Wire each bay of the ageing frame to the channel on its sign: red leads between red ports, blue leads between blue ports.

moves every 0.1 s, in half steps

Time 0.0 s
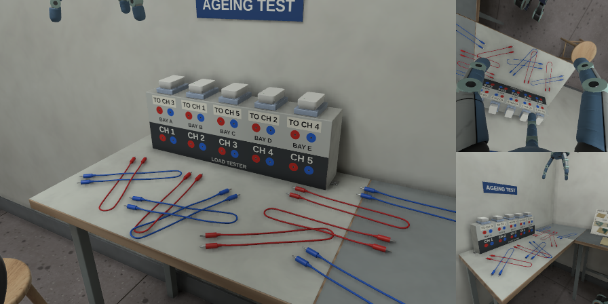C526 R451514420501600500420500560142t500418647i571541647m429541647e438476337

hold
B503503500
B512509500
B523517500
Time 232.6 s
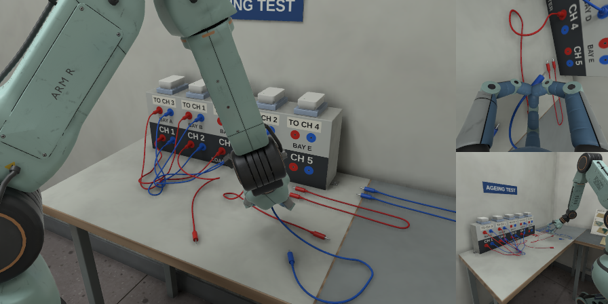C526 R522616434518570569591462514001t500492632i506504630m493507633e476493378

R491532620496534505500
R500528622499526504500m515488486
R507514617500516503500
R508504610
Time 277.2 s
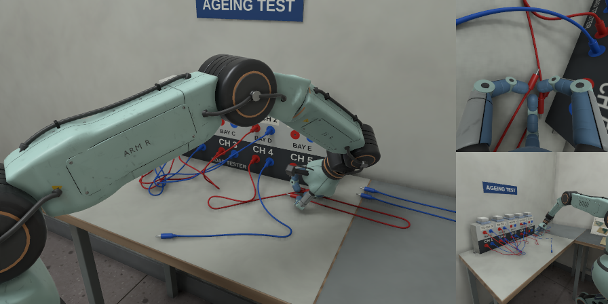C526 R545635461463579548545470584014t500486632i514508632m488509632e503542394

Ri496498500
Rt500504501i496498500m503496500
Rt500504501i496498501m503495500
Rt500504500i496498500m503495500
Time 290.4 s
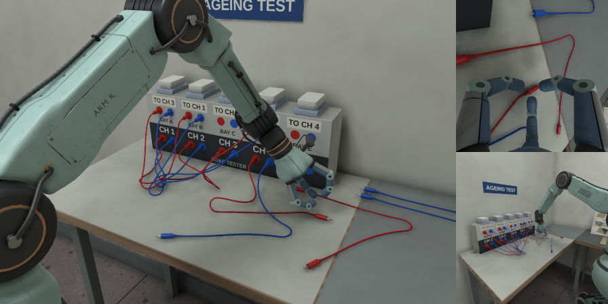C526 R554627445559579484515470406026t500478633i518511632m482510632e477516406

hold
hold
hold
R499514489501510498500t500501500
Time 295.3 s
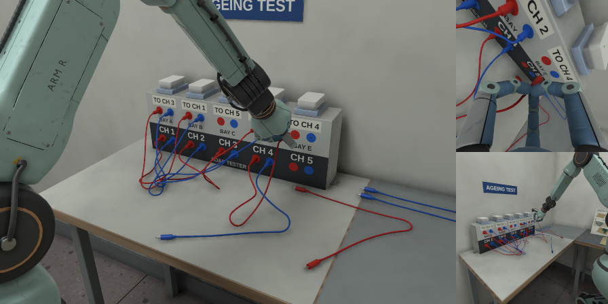C526 R534595465539572557592466480001t500491633i505503630m493508632e465490385

R520512535501498498500
R512504517
R503500505
hold
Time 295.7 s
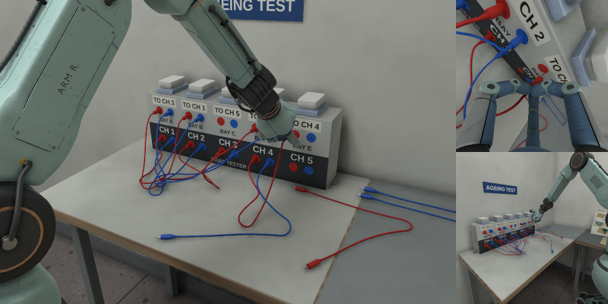C526 R537597471539572558592465481001t500491633i505503630m493508632e467493388

hold
hold
hold
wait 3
R499506507501492498500
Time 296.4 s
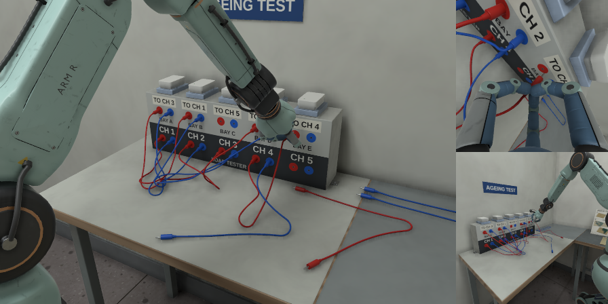C526 R537597471539572558592465482001t500491633i505503630m493508632e467493388

R500510513504486498500
R504512511503490500500
R509510505500496500500
R510510503
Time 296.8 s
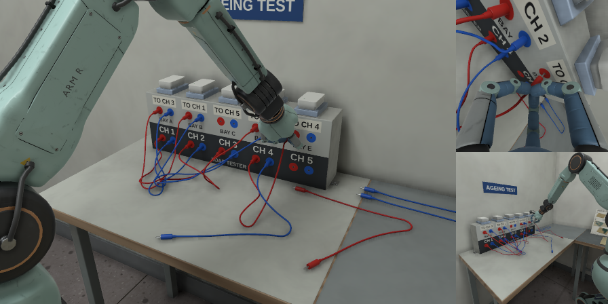C526 R538599473535571561593465487001t500491633i505503630m493508632e470496390

R509508505
R508506506
R506502508
R504498508
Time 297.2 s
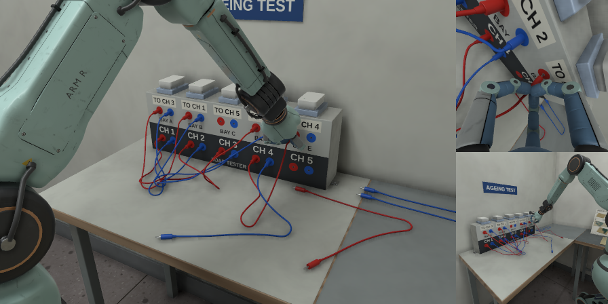C526 R540600474535571561593465487001t500491633i505503630m493508632e471497391

hold
Rt500511493i491495493m512490490
Rt500512491i489494491m513489488
Rt500513491i488493490m514488487
hold
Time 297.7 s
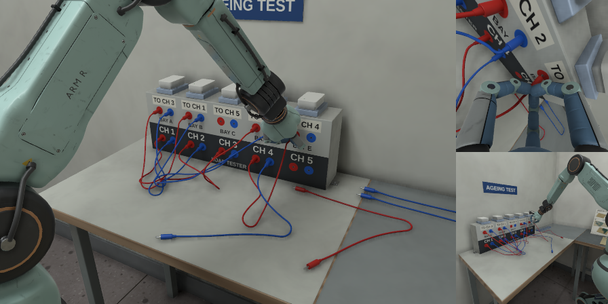C526 R540600475535571561593465487001t500491633i504503630m493508632e471497391

R499500502501500498500t500515489i486492487m517487484
R499502502508498496500t500516487i484491485m519486482
R500502503516498493500t500515488i486491486m517486483
R502500504520500488500t500513491i489493490m514488487
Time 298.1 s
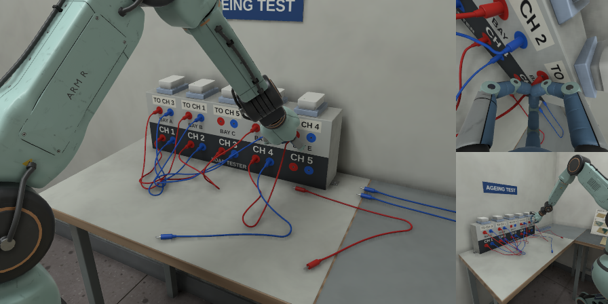C526 R539600475537564567591463485000t500491633i504503631m493508632e471498391

R502498504524500486500
R503498505527500483500t500514489i487492488m516487485
R506500505527500483500t500516488i485491486m517486483
R506500505528500485500t500517486i483490483m519485481
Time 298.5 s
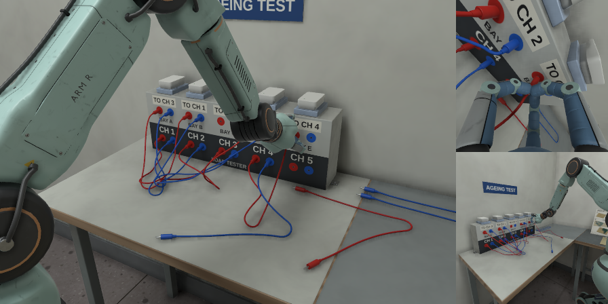C526 R540599476544546577587456477000t500492633i504503631m495508631e474500392

R505500507530500483500
R506504505527500483500t500516488
R506504508516500490500
R508504512
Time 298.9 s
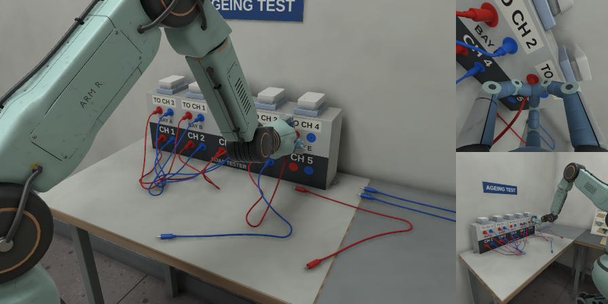C526 R540599476548529583582452470000t500493631i505502631m496507631e477505395

R509504518t500514490
R512502520m516486483
R514504524i482491484
R512504523
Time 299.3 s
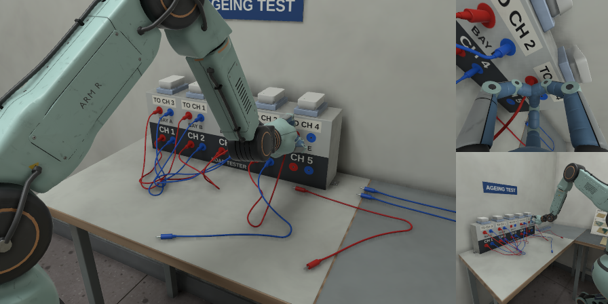C526 R541598477548529583582452470000t500493630i505502630m496507631e477506396

R513504521
hold
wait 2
R514506524i483492485m515487484
R515506526t500513491
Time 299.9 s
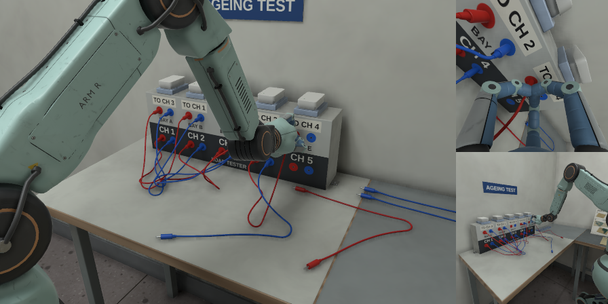C526 R541598478548529583582452470000t500493630i505502630m496507631e477506396

Ri483493485m514487484
Rt500512491m513487484
Ri484494485
Rt500511492i484494486m512487485
R513506521i484495486
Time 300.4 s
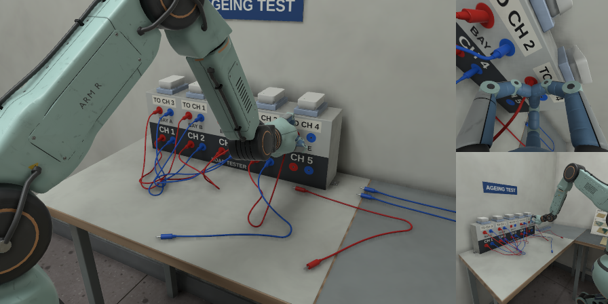C526 R541598478548529583582452470000t500493628i506502628m496507629e478506396

R505506509t500511493i485495487m511487486
R498506496t500510493i485496487m511488486
R497504495t500507495i489498491m507490490
R498504496t500495504i502506504m494497504
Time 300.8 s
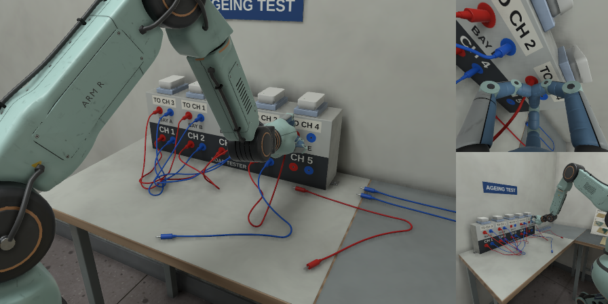C526 R541598477548529583582452470000t500493629i506502629m496507629e477505396

Rm493497504
Ri502506504m494498503
Rt500498502
Rt500499502i500500501m499499501
Rt500500502i499499500
Rt500498500i499498497m501499498
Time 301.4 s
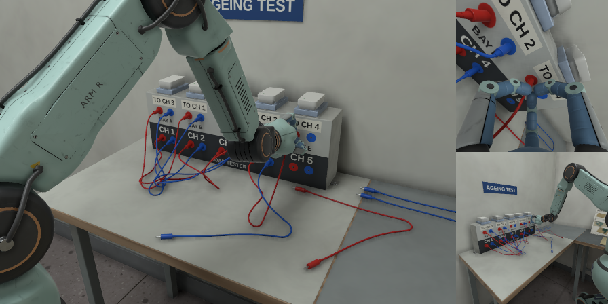C526 R541598477548529583582452470004t500491631i508508633m491505632e477505395

Rt500502498i495496494m505497495
R500502500t500499499i498498496m502498496
Rt500494501i506502501m495502500
Rt500490502i511505503m491506502
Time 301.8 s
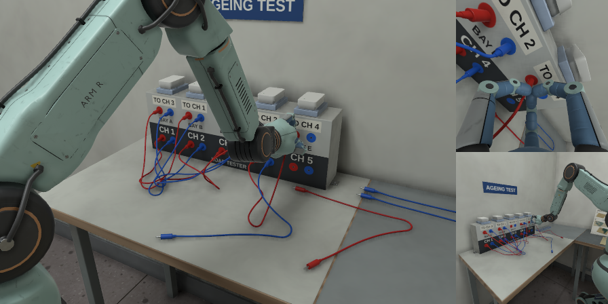C526 R541598477548529583582452470001t500491630i506505629m492503630e477505395

R497502497t500491503m492506503
R488492480t500492502i508504502m493505502
R476480457
R465468435500494503500t500498500
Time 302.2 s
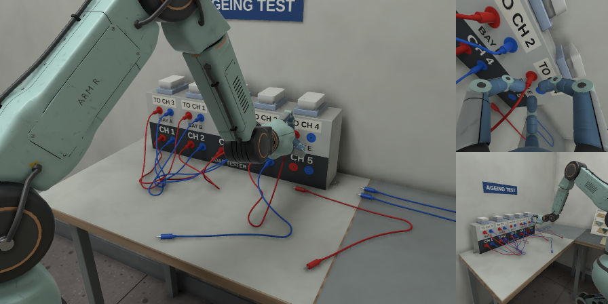C526 R538596472548529583582452470025t500479633i517510633m482510632e476502393

R464464424500484503500i501500500
R483478426498470506500
R504500441495456509500
R522526458488446511500
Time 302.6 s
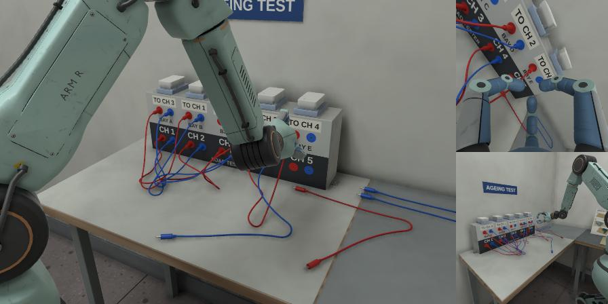C526 R533592459533531589588454484026t500478633i518511633m481511633e477496382

R531544471481442507500
R538560485473436501500
R542572496467434496500
R542582509459436490500
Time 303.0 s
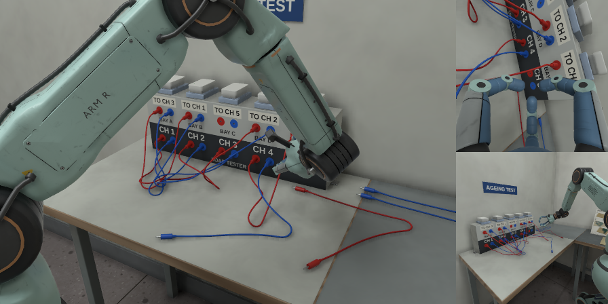C526 R540604454486549586584460537026t500479633i518510633m481511633e493509380

R537584521454438483500
R530576535457446477500
R521566546462456474500
R511550553478476482500
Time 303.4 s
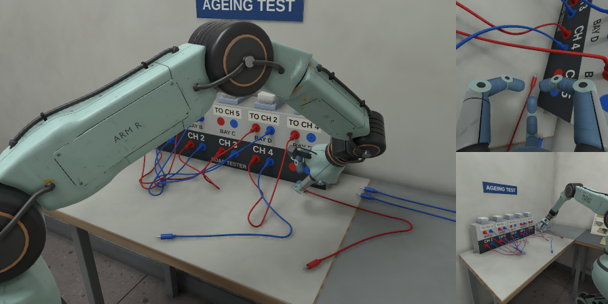C526 R546622459465576555554469578026t500479633i518510633m481511633e501530390

R501534552494492492500
R499516533
hold
R499500502
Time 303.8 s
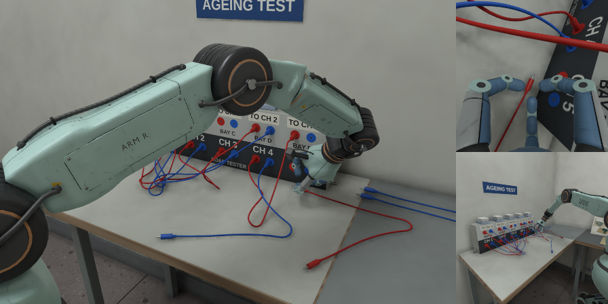C526 R547627466466579551550469581026t500479633i518510633m481511633e502537395

hold
hold
hold
hold
R508512506t500502499i498499499m502499499
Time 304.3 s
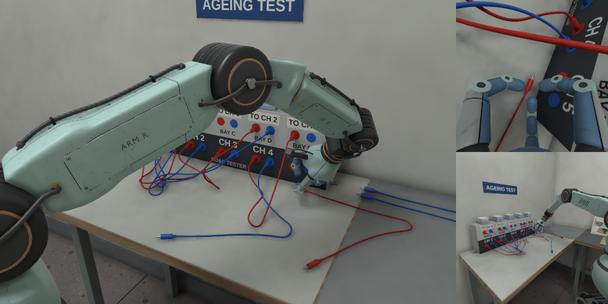C526 R546627466466579552551469581026t500479633i518510633m481511633e501537395

R514524514t500506497i493496496m507496496
R517530517t500502499i497498499m503498499
R514530514500498500500t500506498i492496496m508496496
R508530509t500500501i499500500m501500500
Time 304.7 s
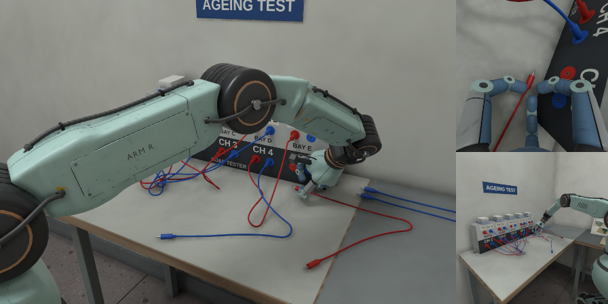C526 R550633469465579551550469581016t500483631i513508630m486508630e504547396

R503526503t500499501i503502502m498501502
R502518501t500497502m496502503
hold
R502514501t500496503m496502503
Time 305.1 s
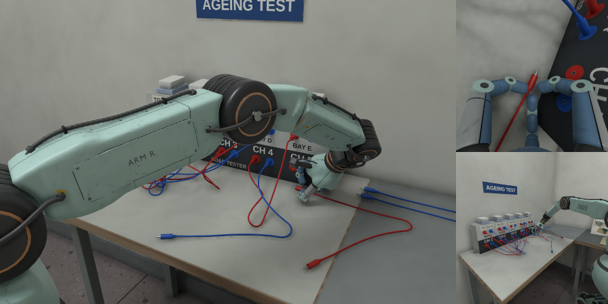C526 R550635470465579551550470581016t500484631i516509632m487508631e504550397

R500514500500500500500t500503502i497498500m501499502
hold
R502514501t500504501i496498500m502497501
Rt500504501i496498501m503496501
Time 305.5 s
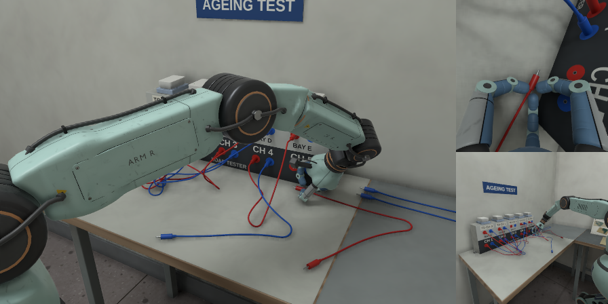C526 R550635470466579550550470581013t500486632i513508632m489509632e504550397

Rt500504501i496498501
Rt500504500i496497500m503496500
Rt500499500i499499499m499498500
Rt500503498i494496496m504495496
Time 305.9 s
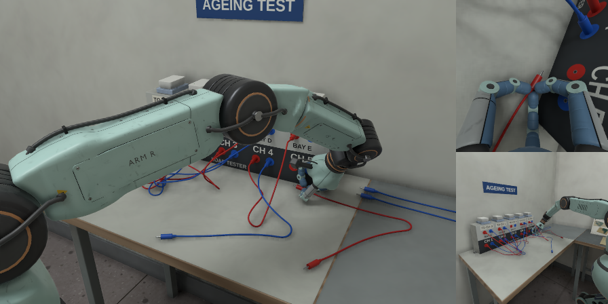C526 R550635470466579551550470581007t500490633i511507633m491507633e504550397

Rt500504498
hold
hold
R493500489t500504498m505495496
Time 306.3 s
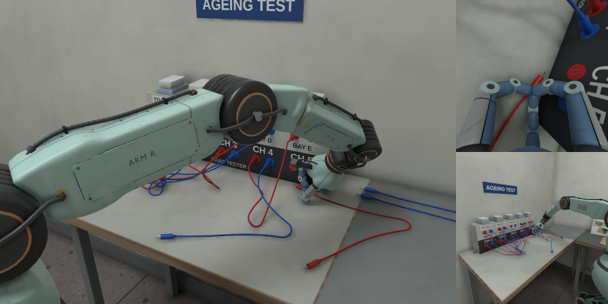C526 R550636470466579551550470581002t500491632i506504630m492507632e504550397

R490486474i497498499m505494496
R488466459496504499500t500504497i496498498m506494495
R484452453487510494500t500505497i496497498m507494495
R482450462467524483500t500506496i495497497m508493494
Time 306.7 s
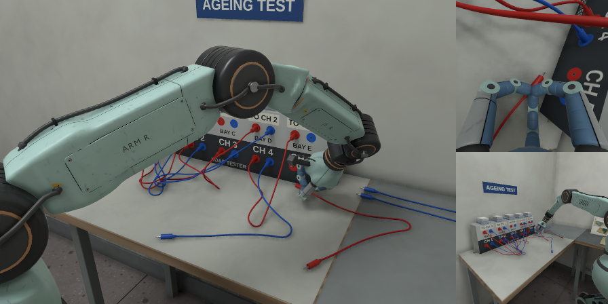C526 R548630462469582548552472581001t500491632i506503630m492506632e501535394

R484456476448540472500t500507496i494497496m509493493
R484460482448548462500t500508495i493496495
R485462480462550455500m510492492
R485466480479548454500t500509494i492495494m511491490
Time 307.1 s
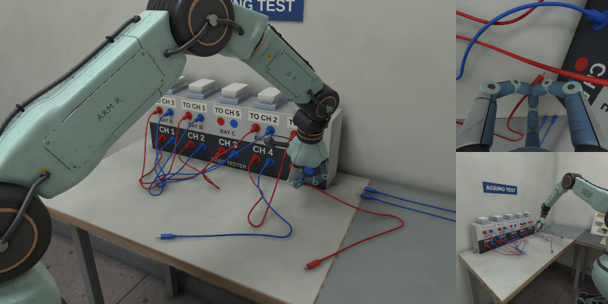C526 R545621456505597523572481567001t500491633i506503630m493507633e485513396

R487474481496542455500
R488482483509534461500t500510493i491495493m512491489
R488488483521530468500i490494492m513490488
R484498482538528485500t500511492i489494491
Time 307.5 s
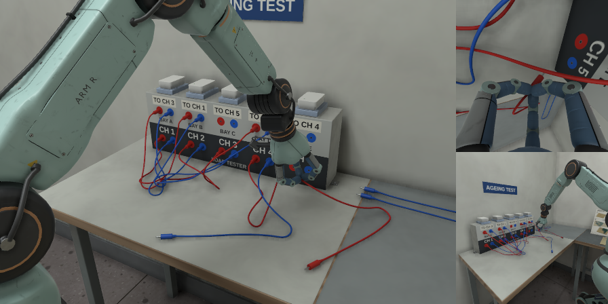C526 R544617452535591520579459547001t500491633i506503630m493507633e474501394

R483506480558530499500t500510493i490494493m513490489
R491508482553524508500
R496510489543516514500
R493516496533510520500t500510493i491495493m512491489
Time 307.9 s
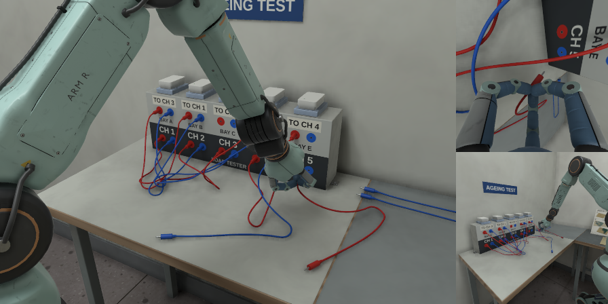C526 R541617449541580544584448514000t500491633i505503631m493506633e475498389

R496516499530510520500
R498514522529508521500
R497514547525506523500
R496510567516502516500
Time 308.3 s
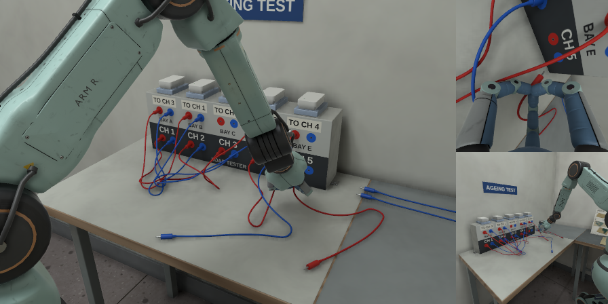C526 R540621454531573561593463497000t500491633i505503631m493506634e480503389

R497504576
R498500568
R496498551
R499498530
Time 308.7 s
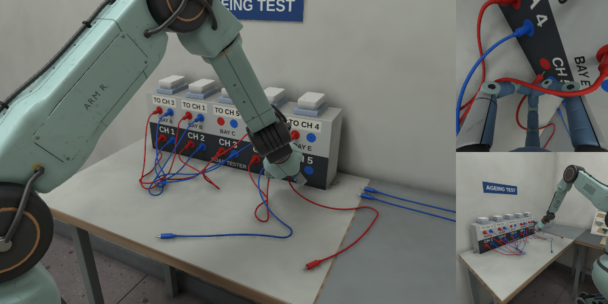C526 R539622469529572562594465496000t500491633i505503631m493506634e480507395

hold
hold
R501500498502500501500
hold
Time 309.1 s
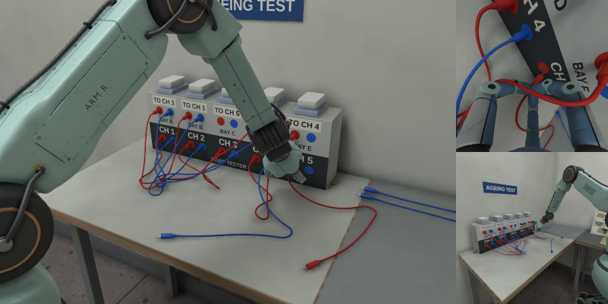C526 R539621470529572563594466496000t500491633i505503631m493506634e480508396

R500500500
hold
hold
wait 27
R496504505500502500500
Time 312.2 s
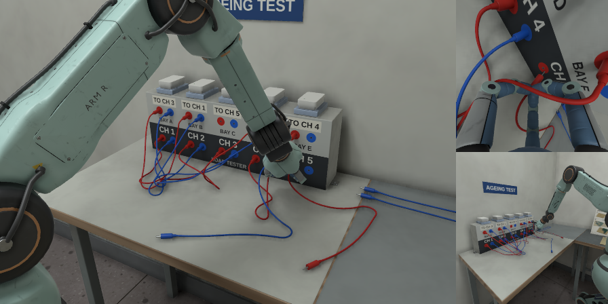C526 R539621470529572563594466496000t500491633i505503631m493506634e480508396

R494508511
R498510512498502499500
R506510508
R509508505
